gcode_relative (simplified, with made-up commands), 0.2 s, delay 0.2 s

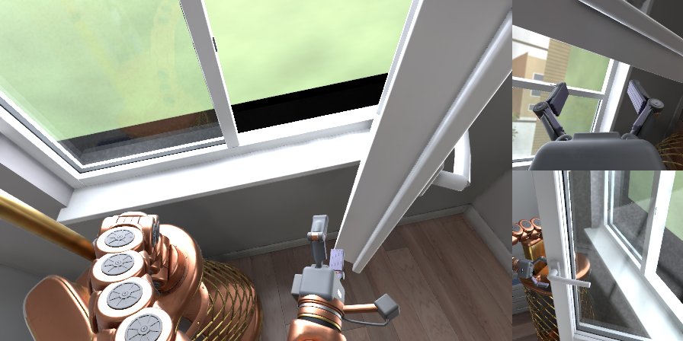R 315 -451 360, 93 34 -18, -1 -43 -90, 96. Camera 116 -499 819, 42 45 -79, 60 -79 -13

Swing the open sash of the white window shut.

G91 G1 X8.1 Y-33.9 Z30.0 A6.7 B-4.1 C-3.3 S96.0
